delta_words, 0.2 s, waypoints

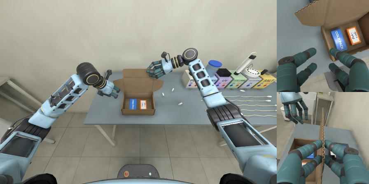R 69 338 464, -86 49 10, 1 -20 98, 0, tips 19 -6 130, 19 7 131, -19 6 130, -19 -8 130. L -152 421 365, 17 92 35, 94 -5 -34, 26, tips 19 21 131, 19 -21 131, -19 -21 131, -19 21 131. Base. Head 0 48. Camera 617, 0 74 67, 100 0 0

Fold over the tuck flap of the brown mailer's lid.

R right 1 down 6 near 22 tipaway 21t500513493i500478487m500479488r500522487 L right 0 ccw 1 open 1t500500500i500500500m500500500r500500500 B500501500 E495498
